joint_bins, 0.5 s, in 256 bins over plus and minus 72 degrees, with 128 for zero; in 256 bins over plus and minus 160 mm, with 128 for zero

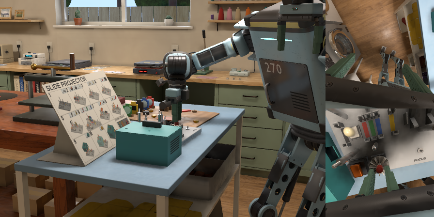R joints 80 36 -66 105 68 -101 -67, 467 -170 901, 0 0 -100, -78 -63 0, 23. L joints 143 67 -86 122 -59 111 -110, 333 313 1198, 0 0 -100, 15 -99 0, 110. Torso joints 458. Base. Camera 1175 1206 1282, -42 -88 -22, -90 43 0

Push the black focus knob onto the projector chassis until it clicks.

129 149 137 139 139 124 119 54 128 128 128 128 128 128 128 255 128 128 128 128
